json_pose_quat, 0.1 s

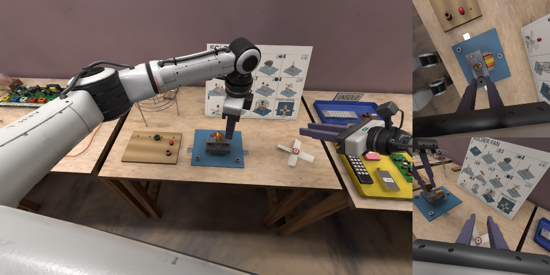R 587 -227 137, 58 58 -57, 71 -70 0, 32. L 528 25 122, 0 0 -100, 100 -6 0, 24. Base. Head 13 51. Camera 144 18 561, 61 14 -78, 23 -97 0
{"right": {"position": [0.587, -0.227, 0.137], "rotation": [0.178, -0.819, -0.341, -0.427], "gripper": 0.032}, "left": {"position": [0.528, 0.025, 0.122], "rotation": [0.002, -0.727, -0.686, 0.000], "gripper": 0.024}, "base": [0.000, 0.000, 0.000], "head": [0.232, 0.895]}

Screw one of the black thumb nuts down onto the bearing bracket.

{"right": {"position": [0.587, -0.227, 0.138]}, "left": {"position": [0.528, 0.025, 0.116], "rotation": [0.002, -0.727, -0.686, 0.002], "gripper": 0.016}, "head": [0.230, 0.894]}
